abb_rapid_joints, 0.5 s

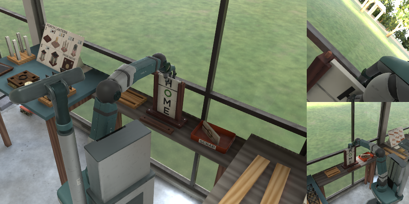R joints 76 8 90 38 0, 214 -556 264, 3 -12 -99, 24 -96 13, 8, tips 15 39 125, 22 62 126, 3 61 126. Torso joints 413. Base. Camera -734 424 1118, 59 -54 -59, -66 -75 3
MoveAbsJ [76.0,7.6,90.4,37.8,-0.1], vmax, fine, tool0;
g_MoveTo 7.8;
Set_thumb [15.3,38.6,124.7];
Set_index [22.1,61.7,126.4];
Set_middle [3.5,61.2,126.0];
Set_torso [413.3];
Set_base [0.0,0.0,0.0];

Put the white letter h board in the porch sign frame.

MoveAbsJ [76.0,7.6,91.4,36.6,0.0], vmax, fine, tool0;
g_MoveTo 0.0;
Set_thumb [15.4,39.7,124.7];
Set_index [22.1,60.7,126.4];
Set_middle [3.5,60.2,126.0];
